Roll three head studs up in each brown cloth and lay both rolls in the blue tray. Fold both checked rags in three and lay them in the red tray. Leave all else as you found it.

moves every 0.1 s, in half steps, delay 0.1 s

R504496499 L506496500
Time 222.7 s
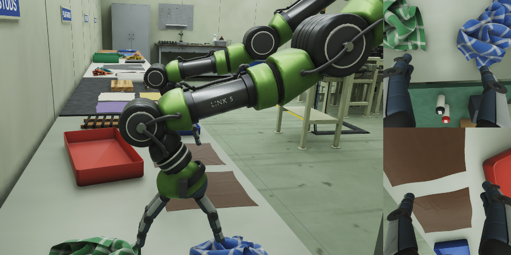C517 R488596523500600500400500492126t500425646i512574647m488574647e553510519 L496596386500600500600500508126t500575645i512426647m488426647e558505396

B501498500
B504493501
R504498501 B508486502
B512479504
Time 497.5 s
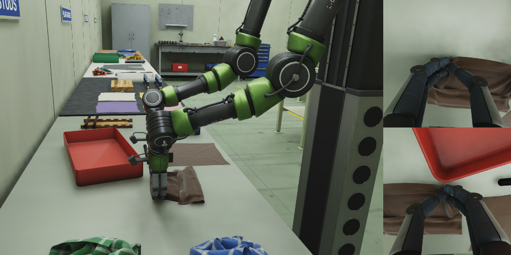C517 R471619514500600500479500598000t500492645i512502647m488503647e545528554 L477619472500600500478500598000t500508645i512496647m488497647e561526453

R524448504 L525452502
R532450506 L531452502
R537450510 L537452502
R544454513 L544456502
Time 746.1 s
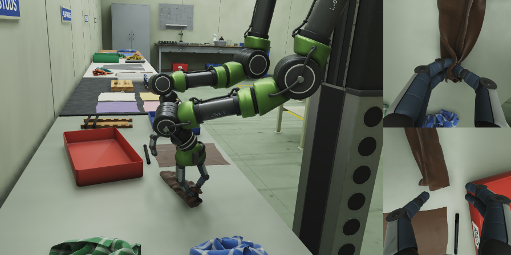C517 R480605517484595473407476471069t500456645i512543647m488543647e553530555 L500616472500600500592500540000t500518643i512505644m488506644e564527455

L501488498510500508500
L501486498513500511500
L501484498515502513500
L501482498515502513500
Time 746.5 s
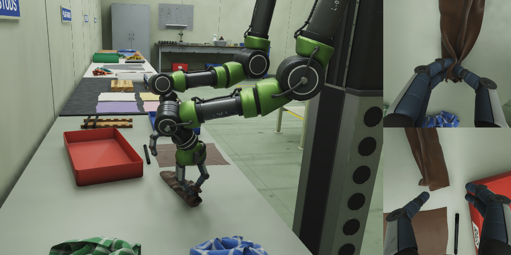C517 R480605517484595473407476471069t500456645i512543647m488543647e553530555 L500615471496600505592502540000t500518643i512505644m488506644e567528454

L499480497515502513500
L501480498515500513500
L499480497515500513500
L501482498515500513500
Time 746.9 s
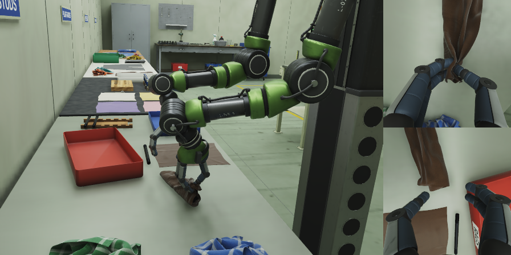C517 R480605517484595473407476471069t500456645i512543647m488543647e553530555 L499613471490599512592505539000t500518643i512505644m488506644e571529453

L498484499513502511500
L499486497511502510500
L500488500
hold
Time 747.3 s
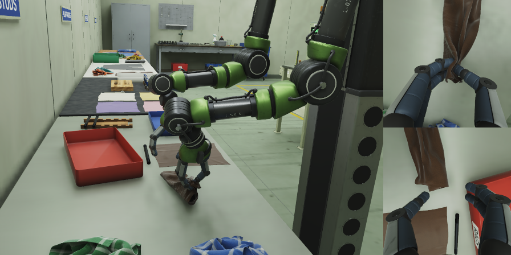C517 R480605517484595473407476471069t500456645i512543647m488543647e553530555 L499610471484597519592508539000t500518643i512505644m488506644e574530452

hold
hold
hold
R503500497t500492500i500508500m500508500 L503496499502500501500
R505502491501500498500 L501494498503502503500
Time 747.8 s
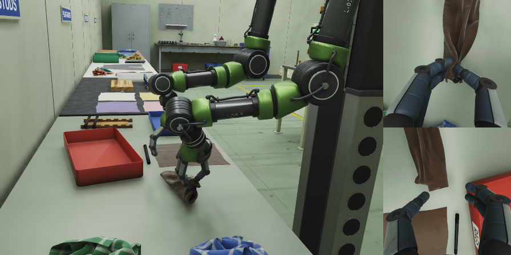C517 R480605517484595473407476471070t500456645i512543647m488543647e553530555 L499610471482596521592508539000t500518643i512505644m488506644e575530452

R509506484503500497500 L496492499505502504500
R511508480504502495500 L494492498508504507500
R512510477504502493500 L492490497508504507500
R512510477504502493500 L492490497510506508500
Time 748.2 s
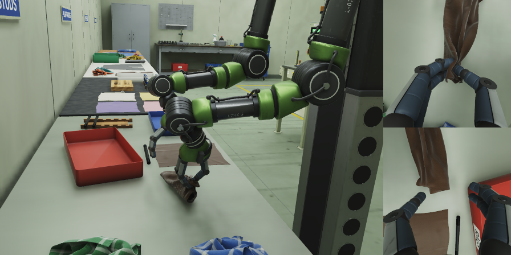C517 R481606515485596475407478471084t500449645i512550647m488550647e552530555 L498609471480595524592509538000t500518643i512505644m488506644e576530452

R513512475504500493500 L492490497510506508500
R513512475504500493500 L492490497510506508500
R513512475503500492500 L492490499510506508500
R513510475503502492500 L492490499510506508500
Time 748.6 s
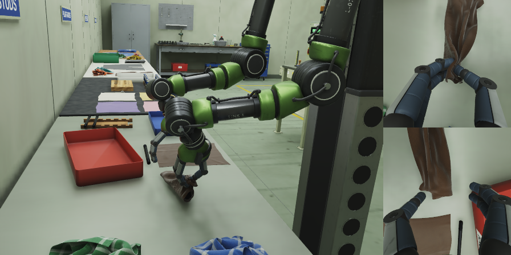C517 R483608511489597477406483471084t500449645i512550647m488550647e549529553 L496608471477593529593511536000t500518643i512505644m488506644e576530451

R513510475503502492500 L492490499510506508500
R513510475504502493500 L492490497510506508500
R513510475504500493500 L492488497510506509500
R512512477504500493500 L492490497510506509500
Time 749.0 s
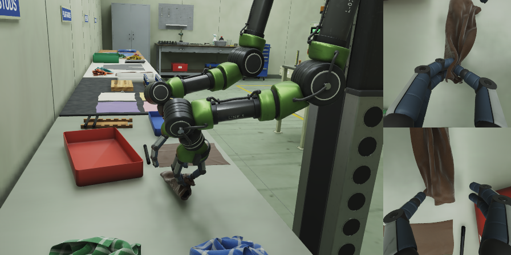C517 R485610507493597479405487472084t500449645i512550647m488550647e547529551 L495607471475590535593513533000t500518643i512505644m488506644e575530451

R511510478503500492500 L494490498508504507500
R509508484 L496492499507504504500
R508504490
hold
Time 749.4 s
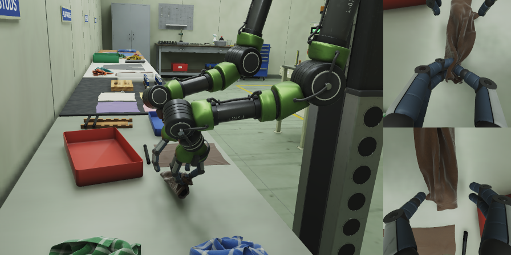C517 R486612503497598481405491471084t500449645i512550647m488550647e544528548 L493606470472587540594515532000t500518643i512505644m488506644e575530451

hold
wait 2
R503504497503502499500
R503510492505502497500
R504518487510502495500
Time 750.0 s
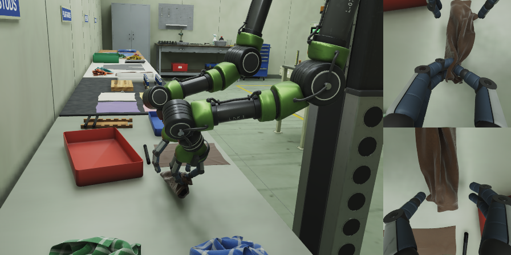C517 R486612503497598481405491472084t500449645i512550647m488550647e543527548 L493605470472587540594515531000t500518643i512505644m488506644e575530451

R505524485513504494500
R505528485513504494500
R504528487513504494500
R505526491510502495500
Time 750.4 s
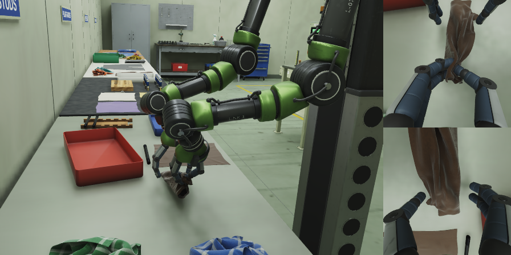C517 R487615501499599486404496473084t500449645i512550647m488550647e539526544 L493605470473587540594515531000t500518643i512505644m488506644e575530451

R504522495
R503518497505500497500
R501514498
hold
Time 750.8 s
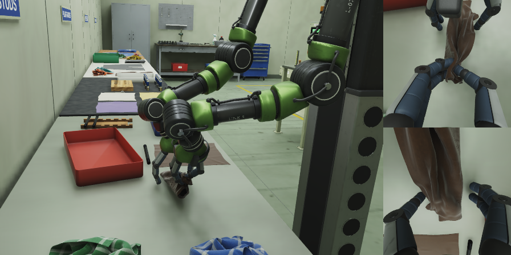C517 R487620500502600491404500474084t500449645i512550647m488550647e534523540 L493605470473587540594515531000t500518643i512505644m488506644e575530451

hold
hold
hold
Rt500504500i500497500m500496500
Rt500505500i500496500m500495500
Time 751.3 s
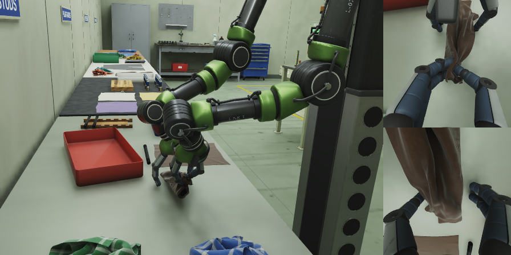C517 R487620499502600492404500474084t500449645i512550647m488550647e533523539 L493605470473587540594515531000t500518643i512505644m488506644e575530451

Rt500505500i500496500m500495500
Rt500505500i500496500m500495500
Rt500505500i500495500m500495500
Rt500505500m500495500
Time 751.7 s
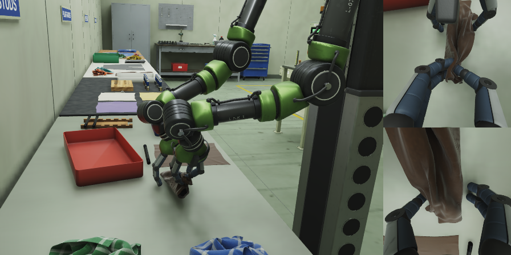C517 R487620499502600492404500474073t500455645i512546647m488544647e533523539 L493605470473587540594515531000t500518643i512505644m488506644e575530451

Rt500505500i500495500m500495500
Rt500505500i500495500m500495500
Rt500505500i500495500m500495500
Rt500505500i500495500m500495500
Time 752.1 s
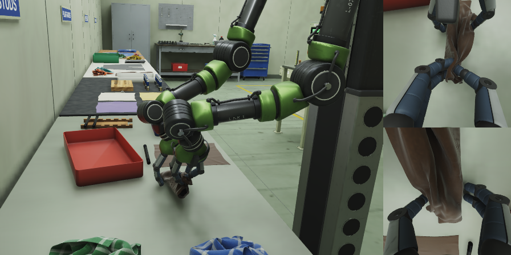C517 R487620499502600492404500474060t500462645i512539647m488538647e533523539 L493605470473587540594515531000t500518643i512505644m488506644e575530451

Rt500505500i500495500m500495500
Rt500505500i500495500m500495500
Rt500505500i500495500m500495500
Rt500505500i500495500m500495500
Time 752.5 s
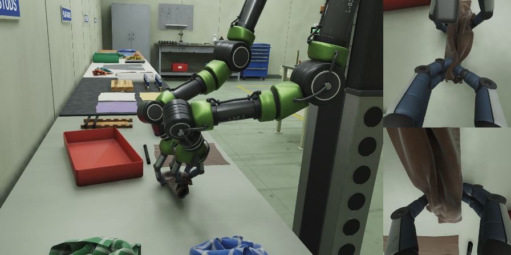C517 R487620499502600492404500474048t500468645i512534647m488532647e533523539 L493605470473587540594515531000t500518643i512505644m488506644e575530451

Rt500505500i500495500m500495500
Rt500505500i500494500m500495500
Rt500505500i500494500m500495500
Rt500505500i500494500m500494500
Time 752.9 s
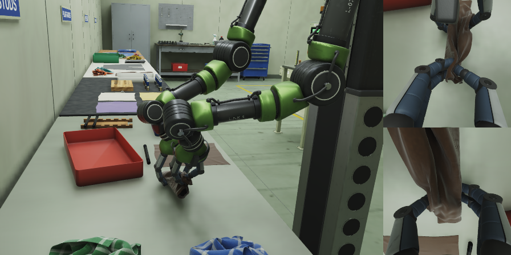C517 R487620499502600492404500474040t500472646i512529647m488530647e533523539 L493605470473587540594515531000t500518643i512505644m488506644e575530451

Rt500506500i500494500
Rt500501499i500493499m500493499
Rt500501499i500492499
Ri500492499m500493499
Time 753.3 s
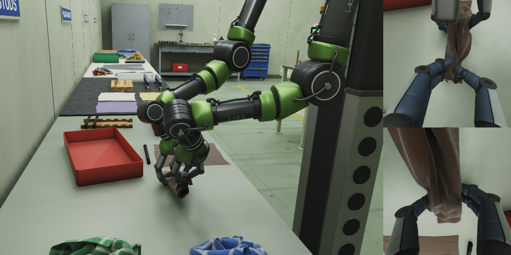C517 R487620499502600492404500474040t500471646i512527648m488529647e533523539 L493605470473587540594515531000t500518643i512505644m488506644e575530451

Rt500502499i500492499m500493499
Rt500502500i500492499
Rt500501500i500497499m500493500
hold
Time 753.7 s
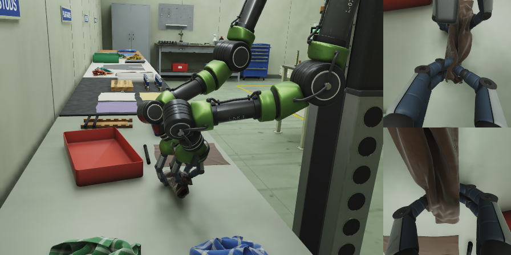C517 R487620499502600492404500474040t500468646i512524648m488525647e533523539 L493605470473587540594515531000t500518643i512505644m488506644e575530451

Rt500502499m500493499
Rm500492499
R502500501m500492499
Rt500501499
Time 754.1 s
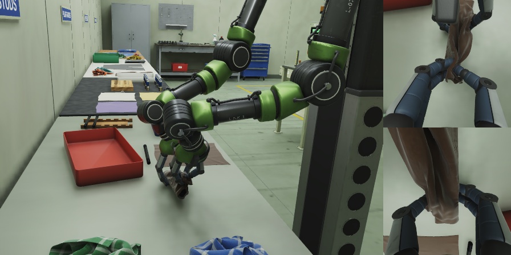C517 R487620499502600492404500474039t500467646i512523647m488523648e533523539 L493605470473587540594515531000t500518643i512505644m488506644e575530451

Rm500492499
Rt500501500m500492499
Rm500492499
Rt500501500m500492499
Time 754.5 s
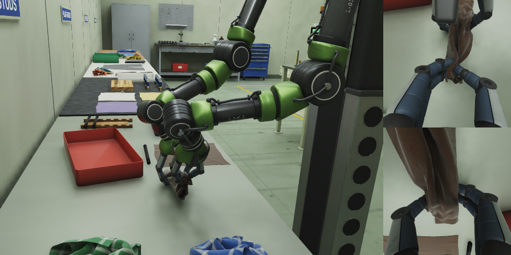C517 R487620499502600492404500473038t500466646i512523647m488520648e533523539 L493605470473587540594515531000t500518643i512505644m488506644e575530451

Rt500501500m500492499
Rm500491499
hold
Rm500491499
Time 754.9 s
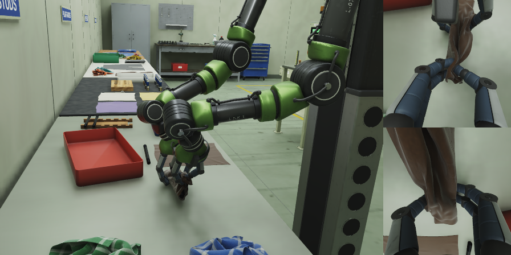C517 R487620499502600492404500473037t500465646i512523647m488516648e533523539 L493605470473587540594515531000t500518643i512505644m488506644e575530451

Rt500506499i500495499m500494498 Lt500485494
Rt500515496i500488496m500490495
Rt500523493i500482494m500484492
Rt500524492i500484494m500481491
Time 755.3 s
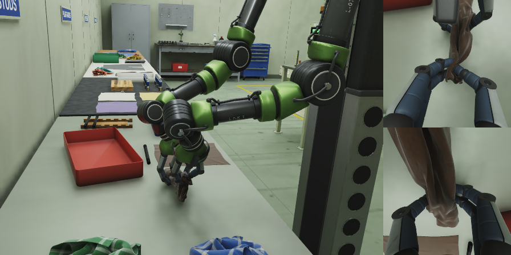C517 R487621499502600492404500473027t500470645i512515645m488514647e533523539 L493605470472587540594515531000t500518643i512505644m488506644e575530451

hold
Rt500518494i500489496m500481492
Rt500513497i500493498m500485494
Rt500508499i500496499m500488496
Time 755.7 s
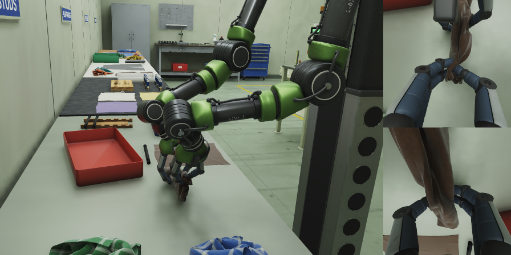C517 R487620499502600492404500474021t500474643i512513644m488512647e533523539 L493605470472587540594515531000t500518643i512505644m488506644e575530451

R499502502t500504500i500499500m500492497
Rt500501501i500501501m500493498
hold
hold
